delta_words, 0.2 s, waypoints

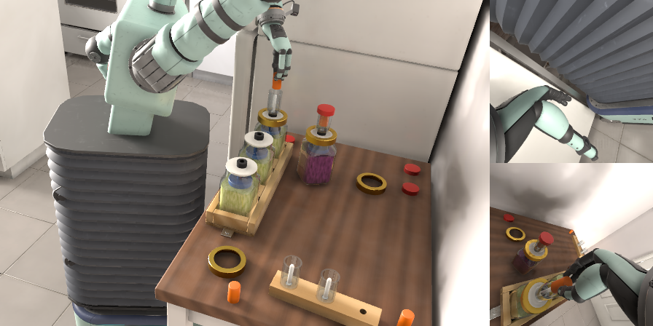R 116 453 1087, 0 100 0, 29 0 -96, 15, tips 12 23 105, 18 50 105, 3 50 105. L -207 1008 1489, 0 100 0, -68 0 73, 81, tips 13 10 103, 18 -89 104, 3 -89 105. Base. Camera 1521, 4 55 84, 100 -8 0

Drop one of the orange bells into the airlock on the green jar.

R down 20 away 1 tipaway 0 close 14t501513497i499492497m500496498 L up 1 tipaway 0 B500500500
